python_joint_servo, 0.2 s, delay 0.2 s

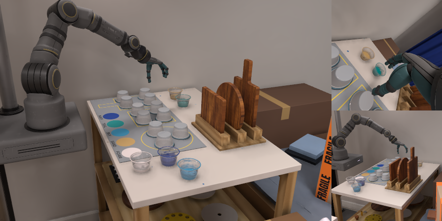R joints -63 40 -39 93 8 13 24, 558 277 150, 15 0 -99, 97 16 15, 67, tips 13 -1 105, 20 80 105, 5 79 105. Torso joints 539. Base. Camera 53 -1148 616, 33 86 -38, 93 -36 0
arm.servo_j([-1.108, 0.703, -0.688, 1.623, 0.133, 0.224, 0.416])
arm.gripper.move(0.067)
arm.move_thumb(0.013, -0.001, 0.105)
arm.move_index(0.020, 0.080, 0.105)
arm.move_middle(0.005, 0.079, 0.105)
torso.move(0.539)
base.move(0.000, 0.000, 0.000)

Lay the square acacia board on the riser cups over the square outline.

arm.servo_j([-0.803, 0.760, -0.601, 1.512, 0.156, 0.132, 0.347])
arm.gripper.move(0.068)
arm.move_thumb(0.012, -0.001, 0.105)
arm.move_index(0.020, 0.079, 0.105)
